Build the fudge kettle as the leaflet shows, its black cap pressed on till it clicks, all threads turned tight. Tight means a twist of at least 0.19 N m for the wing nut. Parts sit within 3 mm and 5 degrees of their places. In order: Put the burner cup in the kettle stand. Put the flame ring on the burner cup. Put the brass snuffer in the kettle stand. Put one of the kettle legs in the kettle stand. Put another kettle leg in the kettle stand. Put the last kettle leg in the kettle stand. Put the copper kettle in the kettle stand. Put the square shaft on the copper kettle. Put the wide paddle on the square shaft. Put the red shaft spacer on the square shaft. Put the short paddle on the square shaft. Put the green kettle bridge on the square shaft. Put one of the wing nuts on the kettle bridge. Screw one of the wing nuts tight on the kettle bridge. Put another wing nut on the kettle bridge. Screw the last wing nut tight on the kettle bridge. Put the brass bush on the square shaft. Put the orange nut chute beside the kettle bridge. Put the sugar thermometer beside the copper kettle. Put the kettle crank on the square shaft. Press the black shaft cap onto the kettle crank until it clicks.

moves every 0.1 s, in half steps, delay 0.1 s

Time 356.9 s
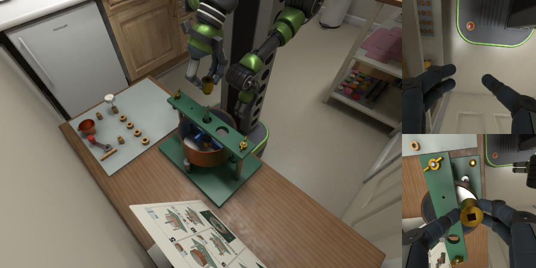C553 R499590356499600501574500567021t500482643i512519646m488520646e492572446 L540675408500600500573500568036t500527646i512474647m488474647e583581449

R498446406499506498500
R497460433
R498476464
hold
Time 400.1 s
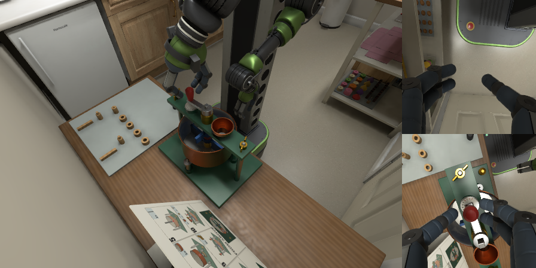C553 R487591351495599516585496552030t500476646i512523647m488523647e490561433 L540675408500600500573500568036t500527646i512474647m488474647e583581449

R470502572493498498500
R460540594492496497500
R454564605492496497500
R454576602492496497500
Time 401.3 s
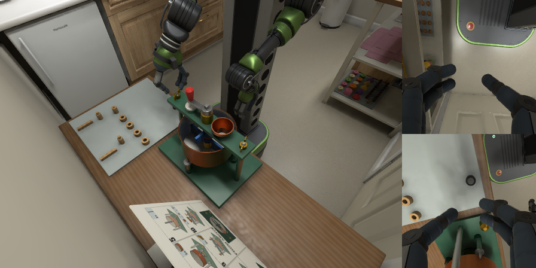C553 R469624392499600502583500555030t500476646i512523647m488523647e478589481 L540675408500600500573500568036t500527646i512474647m488474647e583581449

R488600532
R496576514499502498500
R498544504
hold
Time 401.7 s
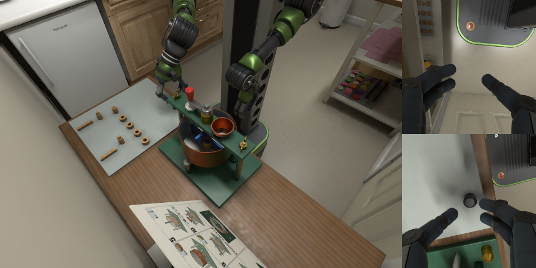C553 R467640397500600501584500555030t500476646i512523647m488523647e477591492 L539675408500600500573500568036t500527646i512474647m488474647e583581449

hold
hold
R501498502
R501502502
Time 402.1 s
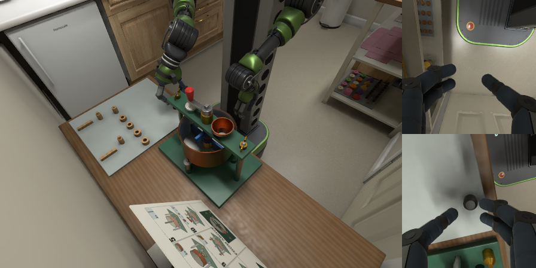C553 R467642397500600501584499555030t500476646i512523647m488523647e477591492 L540675408500600500573500568036t500527646i512474647m488474647e583581449

R501516502498498501500
R500532503
R500540503498498501500
R500536503
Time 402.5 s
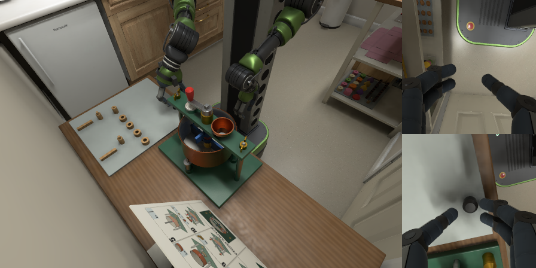C553 R467645397500600500583500555030t500476646i512523647m488523647e477591493 L540675408500600500573500568036t500527646i512474647m488474647e583581449

R500524503
hold
hold
hold
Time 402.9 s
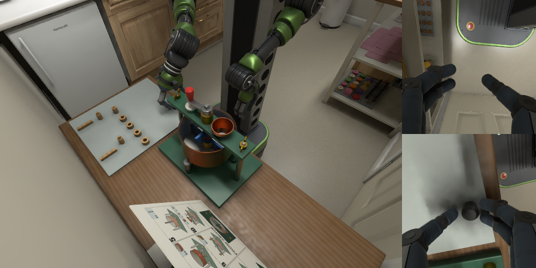C553 R467649397499600500583500556030t500476646i512523647m488523647e477591493 L540675408500600500573500568036t500527646i512474647m488474647e583581449

Rt500505500i500496500m500495500
Ri500495500m500494500
Rt500506500i500495500m500494500
Rt500505500i500495500m500495500
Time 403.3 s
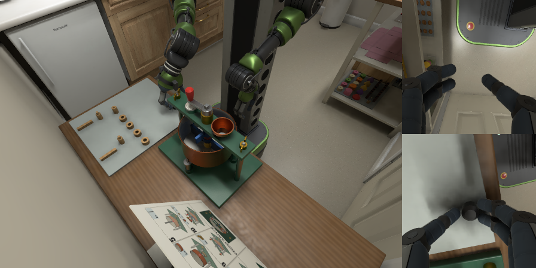C553 R467649397499600500583500556022t500480646i512519647m488519647e477591493 L540675408500600500573500568036t500527646i512474647m488474647e583581449

Rt500508497i500494498m500493498
Rt500520491i500485494m500484493
R501494502t500524487i500482492m500480491
R500472500t500521490i500484493m500482492
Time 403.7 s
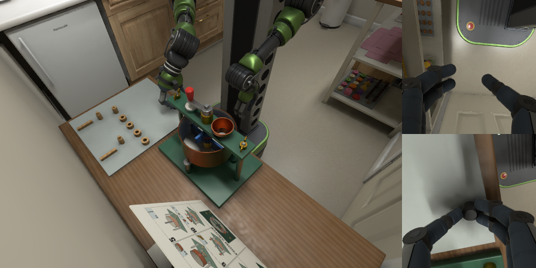C553 R467649397499600500583500556015t500484645i512516646m488516647e477591493 L540675408500600500573500568036t500527646i512474647m488474647e583581449

R502444499i500483493m500481492
R503410495t500520491i500482493m500480492
R508386488i500481492m500479491
R513372478500498500500
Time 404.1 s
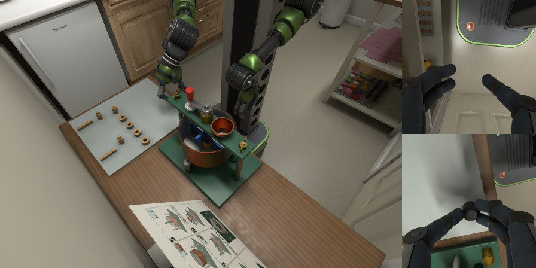C553 R467639396499600500583501555014t500485644i512516646m488516647e477591493 L539675408500600500573500568036t500527646i512474647m488474647e583581449

R520370469t500523489i500479491m500477490
R526372456500496500500t500526486i500477489m500475488
R530376450t500528484i500475488m500473486
R535380440500496500500t500528485m500473487
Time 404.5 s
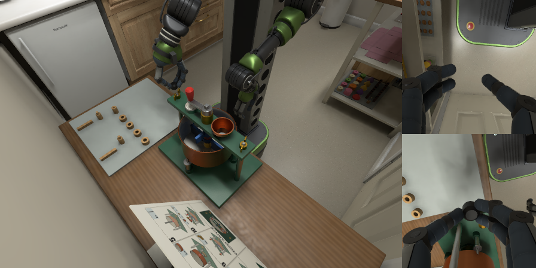C553 R471617390499600499582501557013t500485644i512516646m488516646e478590484 L540675408500600500573500568036t500527646i512474647m488474647e583581449

R540384433
R543392425
R546398419500498500500
R551406413
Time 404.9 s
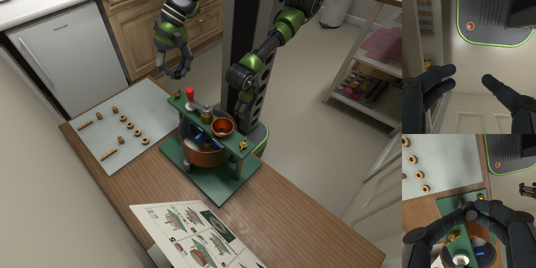C553 R477598378499600499581501558013t500485643i512516646m488516646e481584466 L540675408500600500573500568036t500527646i512474647m488474647e583581449

R553416406502498499500
R559432398
R562448392
R565468387
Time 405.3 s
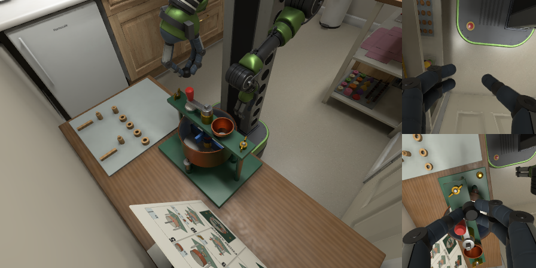C553 R487584361500600501581500559013t500485643i512516646m488516646e487573447 L540675408500600500573500568036t500527646i512474647m488474647e583581449

R565486389
R553510408498502501500
R540528436
R521530466
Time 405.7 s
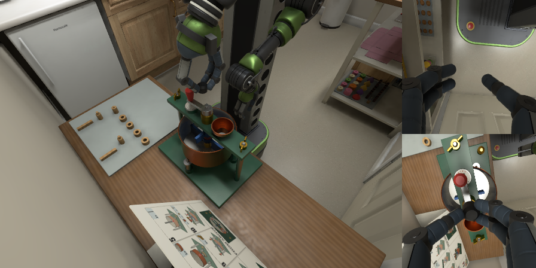C553 R497583343499600501581500558013t500485643i512516646m488516646e493559432 L540675408500600500573500568036t500527646i512474647m488474647e583581449

hold
hold
hold
hold
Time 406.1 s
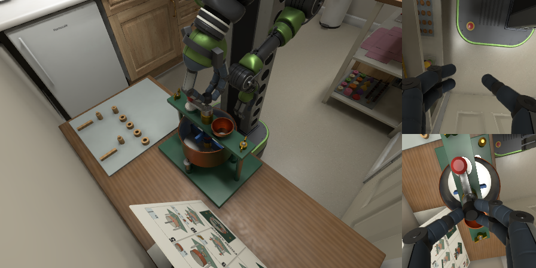C553 R499586340499600501581500558013t500485643i512516646m488516646e494556430 L540675408500600500573500568036t500527646i512474647m488474647e583581449

Rt500527486m500473486
R500504503500500494500
R497512503502498487500
R494518502502498485500
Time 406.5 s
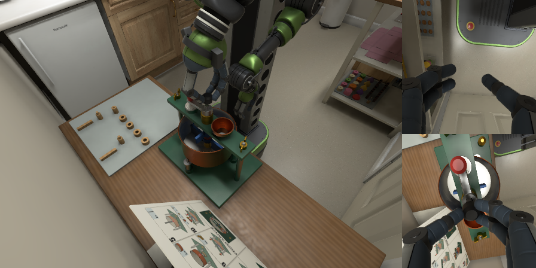C553 R499586340501600501581499558013t500485644i512516646m488516646e494556430 L540675408500600500573500568036t500527646i512474647m488474647e583581449

R494520502502498487500
R497520503
R500520503
R500522503
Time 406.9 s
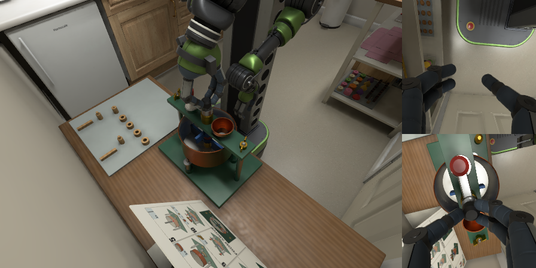C553 R498590340507600502580493559013t500485644i512516646m488516646e492557430 L539675408500600500573500568036t500527646i512474647m488474647e583581449

R500524503500502497500
R497528503503502495500i500474487m500472486
R497534503505500493500
R497538503506500495500
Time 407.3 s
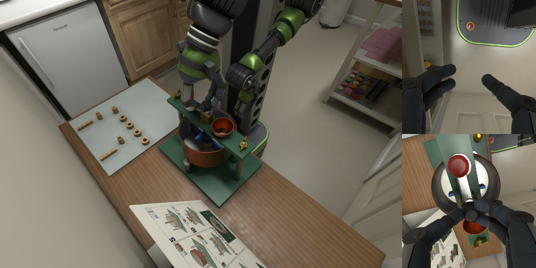C553 R498592340509600502581491558013t500485643i512515645m488515646e491558430 L540675408500600500573500568036t500527646i512474647m488474647e583581449

Rt500530482i500474488m500473487
Rt500531481i500473487m500472486
Rt500532480i500471486m500470485
R500528506t500532480i500469485m500468484
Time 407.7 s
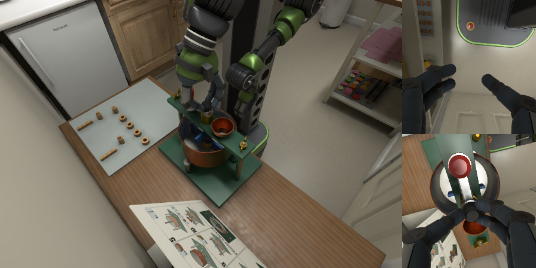C553 R498593339511599503580489558012t500487642i512517645m488517646e490557429 L540675409500600500573500568036t500527646i512474647m488474647e583581449

R500518506t500532480
R500510506
R500502506
R500496506
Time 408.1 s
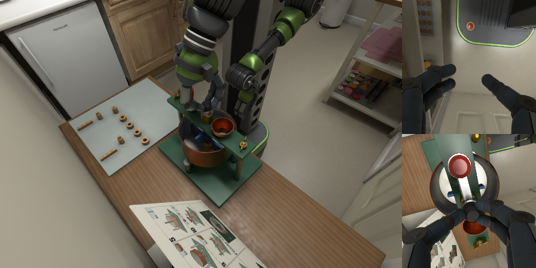C553 R498593339511599504580488558012t500487642i512517645m488517646e490557429 L540675408500600500573500568036t500527646i512474647m488474647e583581449

R500490506
R500486506
hold
hold
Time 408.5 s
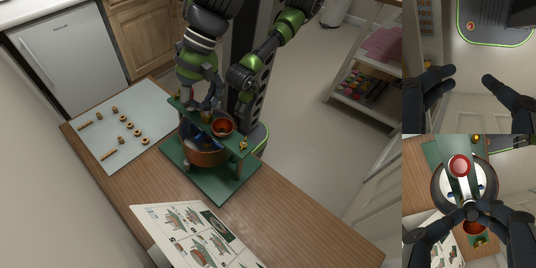C553 R498592340511599505580488558013t500487642i512517646m488517646e490557429 L540675408500600500573500568036t500527646i512474647m488474647e583581449

hold
hold
hold
R500504503
